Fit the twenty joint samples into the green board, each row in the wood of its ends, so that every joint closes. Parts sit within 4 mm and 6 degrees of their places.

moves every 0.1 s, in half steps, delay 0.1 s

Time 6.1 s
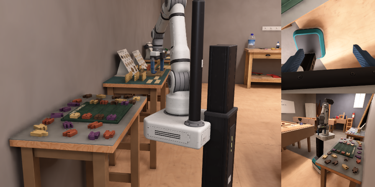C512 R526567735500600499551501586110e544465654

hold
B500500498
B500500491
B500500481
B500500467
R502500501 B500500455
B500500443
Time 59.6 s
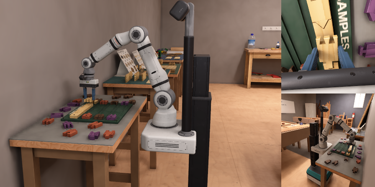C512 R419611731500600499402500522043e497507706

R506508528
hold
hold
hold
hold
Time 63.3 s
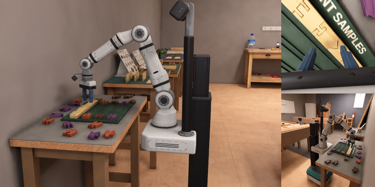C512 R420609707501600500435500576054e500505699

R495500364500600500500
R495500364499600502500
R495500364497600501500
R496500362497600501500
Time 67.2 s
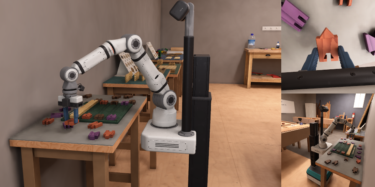C512 R418610612501600500593500464043e489517662

R521492627501488498500
R522498626503488499500
R522502628503488499500
R522504628502488501500
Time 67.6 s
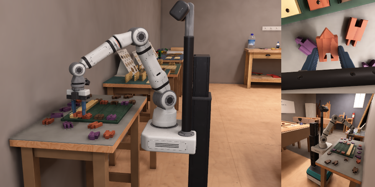C512 R422608638501600500596499472043e497508675

R522506626500488500500
R519512612501488498500
R516516593503490499500
R511518569503492499500
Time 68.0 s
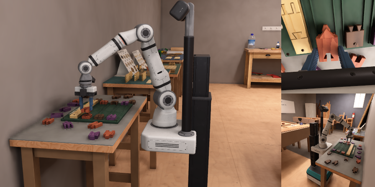C512 R427609663501600499598499480043e504504685

R507516548
R504510524500498500500
hold
R500498500
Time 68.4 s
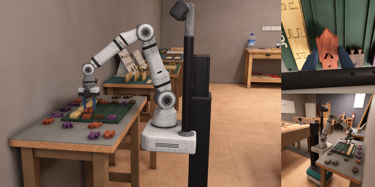C512 R429613674501600500599499484043e505504688

hold
hold
hold
R500502500
R500504500
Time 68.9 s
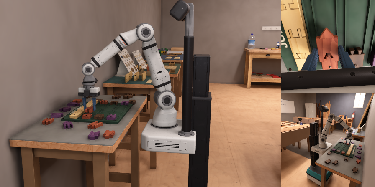C512 R429613674501600500599499484043e505504688

R500506500
R500508500
R500510500
R500510500
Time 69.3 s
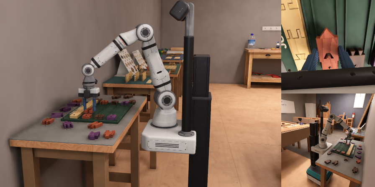C512 R429614674501600500599499484043e505504688

R500510500
R500510500
R500510500
R500510500
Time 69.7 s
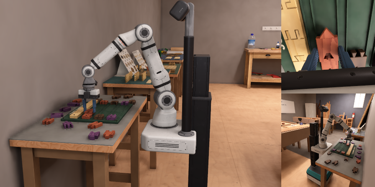C512 R428616674501600500599499484043e503504688

R500510500
R500510500
R500508500
hold
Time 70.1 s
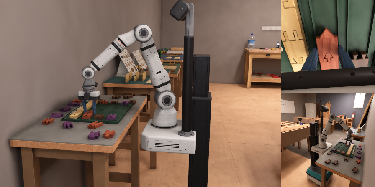C512 R428618674501600500599499484043e502505688

hold
R500502500500500500511
R500500500
hold
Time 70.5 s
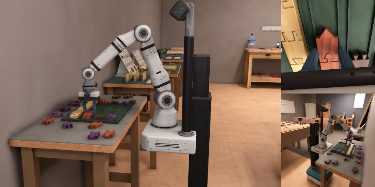C512 R428619674501600500599499484044e502505688

hold
hold
hold
R500480500500500500513
R500462504
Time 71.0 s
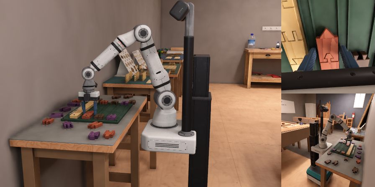C512 R428618674501600500599499484059e502505688

R492456523
R480466549
R466476583500502500500
R457484608500504500500
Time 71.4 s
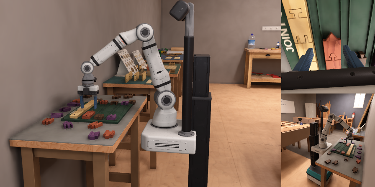C512 R426611681501600500599499484067e505504690

R454492620500504500500
R454496620
R454498620502504501500
R453500622
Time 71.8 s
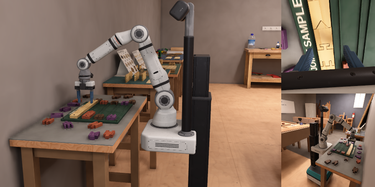C512 R416609705501600499598499482067e499506697

R451502621503504499500
R451502621501504498500
R451502621
R453502622502504501500
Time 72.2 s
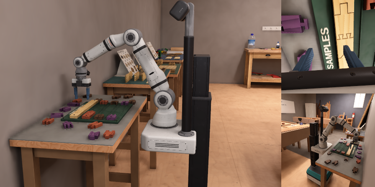C512 R406609729501600499598498479067e489511706

R454504620502504501500
R454506616502504501500
R458510606
R464512589502502501500
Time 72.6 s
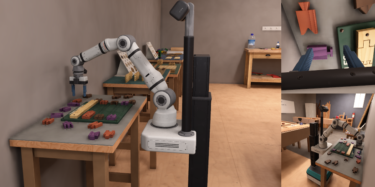C512 R397610754501600499597499476067e479520718

R475512565
R482512543500502500500
R490506522
hold
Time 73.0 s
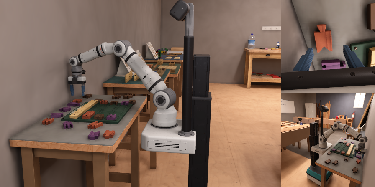C512 R392612766501600499597499475067e472528726

R501500498502500501500
R501500498
hold
hold
hold
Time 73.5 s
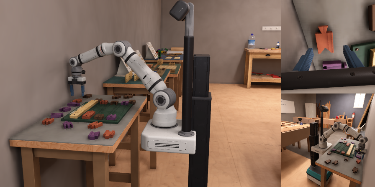C512 R392613766501600499597499475067e471529726

R500522500
R500544500
R500550500
R500540500500502500467
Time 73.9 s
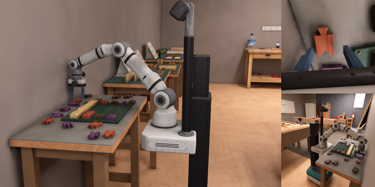C512 R391618766501600500597499475067e470530727

R500522500
R500510500
hold
hold
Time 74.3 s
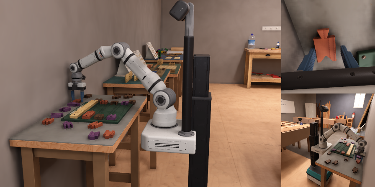C512 R391623766501600500597499474050e469531727

hold
hold
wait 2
R500470500
R502442497
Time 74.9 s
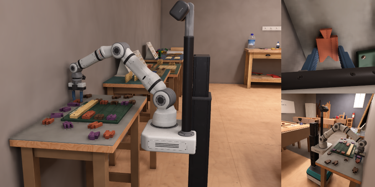C512 R392623766501600500597499474043e469531727

R512434477500498500500
R527450451
R540466419500496500500
R553474396500496500500
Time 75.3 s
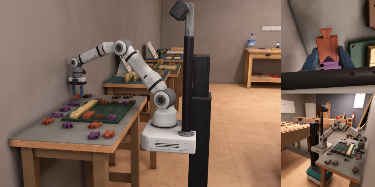C512 R394612762501600500597499475043e474525723

R558484383500496500500
R558492383498496499500
R558496383498496499500
R558498383498496499500
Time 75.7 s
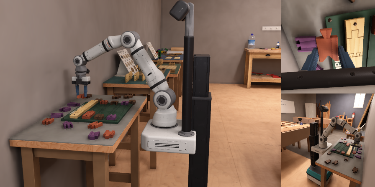C512 R405608739500600500598500478043e486513711

R558500383500496500500
R557502385498496499500
R557504385498496499500
R557508385498496499500
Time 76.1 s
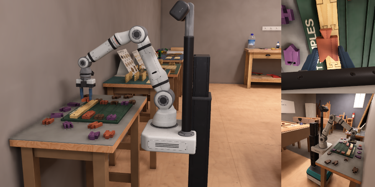C512 R417608715500600500598500481043e498506701

R553512396500496500500
R543516414498496499500
R531516437
R520516458
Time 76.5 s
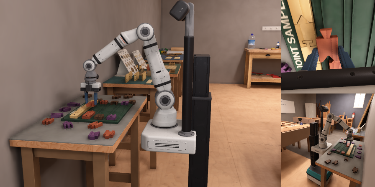C512 R428610694501600501599499484043e507503694

R511510479
hold
hold
hold
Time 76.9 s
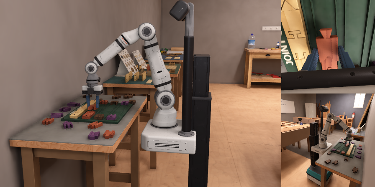C512 R431613688501600500599499484043e508503693

R498500499
R498502499
R498506499
R500508500
R500510500
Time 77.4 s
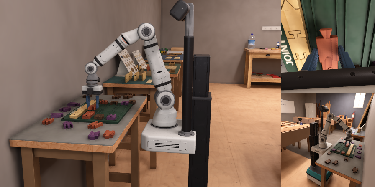C512 R431613688501600500599499484043e508503693

R500510500
R500510500
R501510498
R501510498
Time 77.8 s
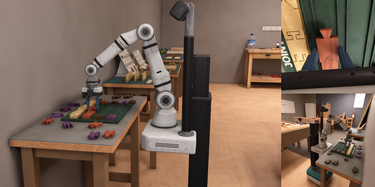C512 R431615688501600500599499484043e506503693

R500510500
R500510500
R500510500
R500508500
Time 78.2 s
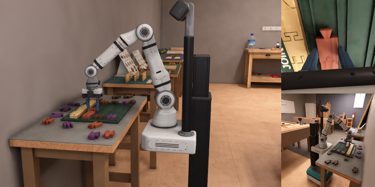C512 R431618688501600500599499484043e505504692

hold
hold
R500500500500500500511
hold
hold
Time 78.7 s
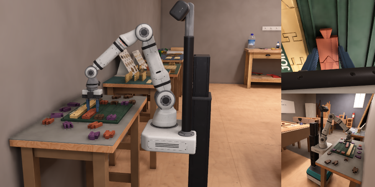C512 R431619688501600500599499484043e504504692

hold
hold
hold
R500478500
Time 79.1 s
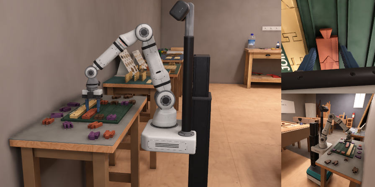C512 R431619688501600500599499484054e504504692

R503460495
R512456474
R523468446500498500500
R534476410
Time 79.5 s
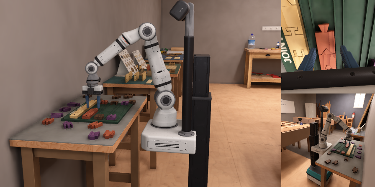C512 R432612685501600500599499484054e509503692

R545484386500498500500
R549490372
R550496370
R551498369498498499500
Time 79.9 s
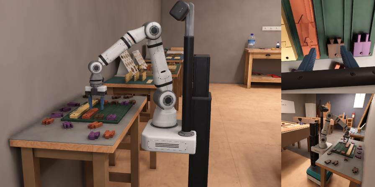C512 R441609662501600501599500485054e515501688

R551500369
R550502370498498499500
R550502370
R551504369
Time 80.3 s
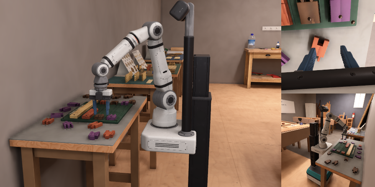C512 R451609635501600501599500486054e516502682

R550506370498498499500
R543510385
R537512402
R528514427
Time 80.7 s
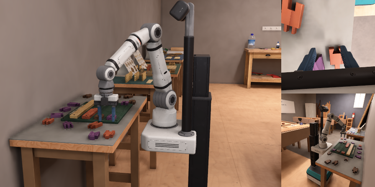C512 R461610611501600501599499487054e514504671

R520512451
R509508475
hold
hold
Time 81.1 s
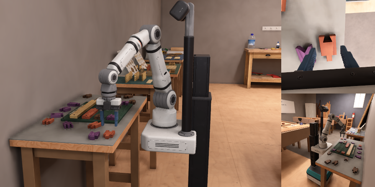C512 R464612602501600501599499487054e513506665

hold
R500522500
R500544500
R498550499
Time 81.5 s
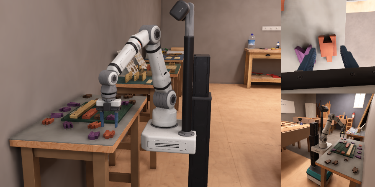C512 R464615602501600501599499487054e512506664

R498540499499498502480
R500524500
R502510501500500500500
R500502500
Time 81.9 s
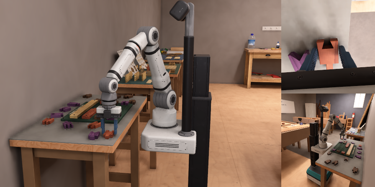C512 R464622602500600500599500488044e510508661

hold
hold
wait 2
R500470500
R500442504500496500500
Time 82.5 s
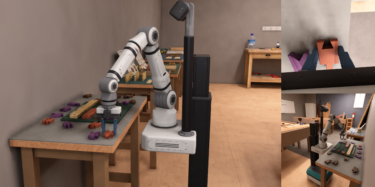C512 R464622602501600500599499488043e510508661

R494436525500480500500
R485450550500458500500
R473464580500432500500
R469476604500410500500
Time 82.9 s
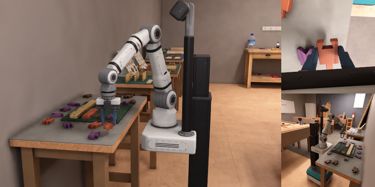C512 R463611606501600500600499502043e514505668

R467486614502400501500
R464492615502398501500
R463496617502398501500
R465500618502398501500
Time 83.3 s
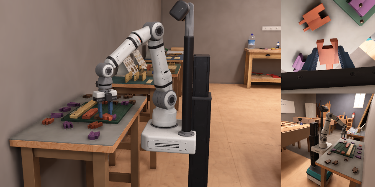C512 R456608628501600499577500564043e518502680

R465502618502398501500
R463500617502396501500
R463500617502396501500
R463500617503398502500
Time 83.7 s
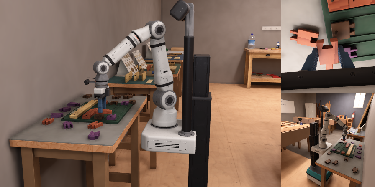C512 R449608652501600499514501599043e520500687

R463502617503398502500
R463502617503398502500
R463506617502398501500
R464508615502398501500
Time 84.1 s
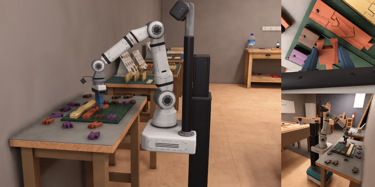C512 R441608676501600499445501583043e519500691

R466514604503408499500
R472516589503424502500
R479518565503444502500
R486516544502462501500
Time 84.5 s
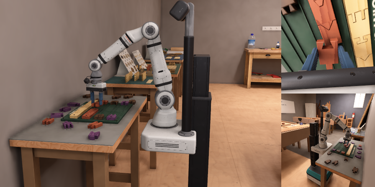C512 R435610697501600499406501533043e513501695

R491510521502480501500
R496504507500492500500
hold
hold
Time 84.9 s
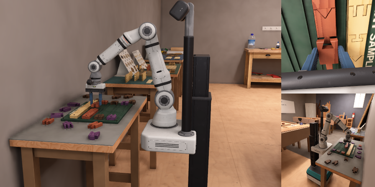C512 R433612703500600500401500516043e510502696

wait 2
R500500500
R500504500
R500506500
R500508500
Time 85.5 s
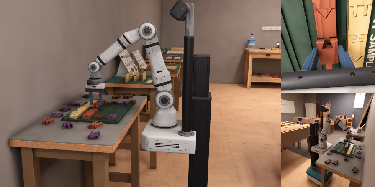C512 R433613703501600500401501515043e510502696

R500510500
R500512500
R500510500
R501510498
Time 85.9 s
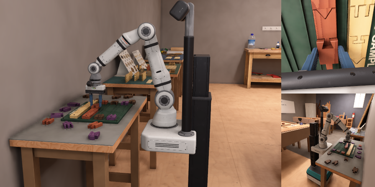C512 R433615703501600500401501515043e509503696

R501510498
R500510500
R500510500
R500510500
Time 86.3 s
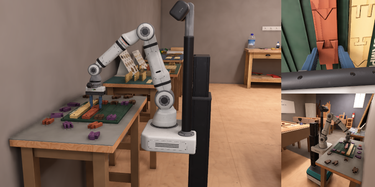C512 R433617703501600500401501515043e507503696

R500508500
hold
hold
R500500500500500500511
hold
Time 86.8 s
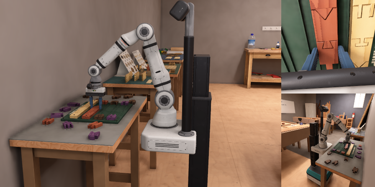C512 R433618702501600500401501516043e507503696

hold
hold
hold
hold
